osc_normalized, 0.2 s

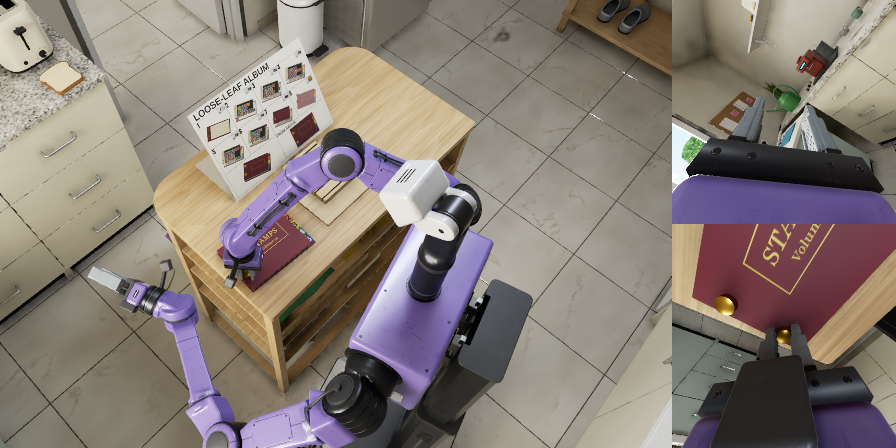R 496 10 38, 0 0 -100, -91 -41 0, 21. L 738 238 211, 98 10 20, 22 -30 -93, 52. Base. Camera 19 495 1453, 21 -45 -87, -88 -47 3

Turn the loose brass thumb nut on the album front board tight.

[-0.001, 0.002, 0.000, 0.001, 0.001, -0.082, 0.83, 0.000, 0.000, 0.000, 0.000, 0.000, 0.000, -0.11, 0.000, 0.000, 0.000]
